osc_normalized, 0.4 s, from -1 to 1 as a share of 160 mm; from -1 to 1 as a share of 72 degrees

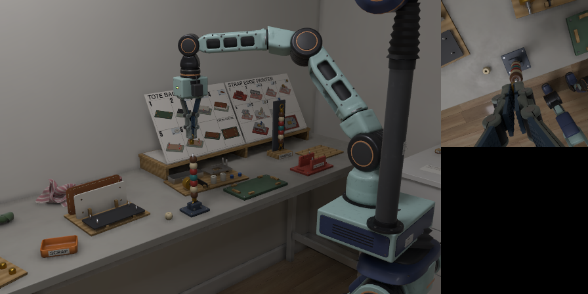R 560 200 279, 1 1 -100, -22 -98 -1, 3. Base. Camera -505 1171 677, 66 -69 -30, -72 -69 -1

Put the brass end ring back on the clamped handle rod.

[-0.031, 0.001, -0.027, 0.000, 0.000, 0.000, 1.00, 0.000, 0.000, 0.000]
